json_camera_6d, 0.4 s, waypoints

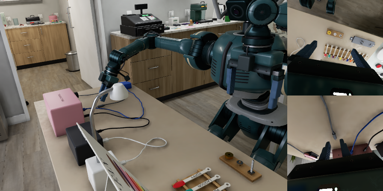R -203 11 1115, -38 92 12, 50 31 -81, 30. L 277 1 601, 6 92 39, 54 30 -79, 110. Base. Camera 484, -6 -92 -39
{"right": {"position": [-0.203, 0.011, 1.115], "rotation": [0.779, 0.247, 0.577, 0.499, 0.314, -0.808], "gripper": 0.030}, "left": {"position": [0.277, 0.001, 0.601], "rotation": [0.841, -0.257, 0.476, 0.538, 0.304, -0.786], "gripper": 0.110}, "base": [0.000, 0.000, 0.000]}

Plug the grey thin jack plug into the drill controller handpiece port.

{"right": {"position": [-0.204, 0.043, 1.127], "rotation": [0.781, 0.247, 0.574, 0.496, 0.313, -0.810], "gripper": 0.030}, "left": {"position": [0.277, 0.000, 0.601], "rotation": [0.841, -0.257, 0.476, 0.538, 0.304, -0.786], "gripper": 0.110}, "base": [0.000, 0.000, 0.000]}
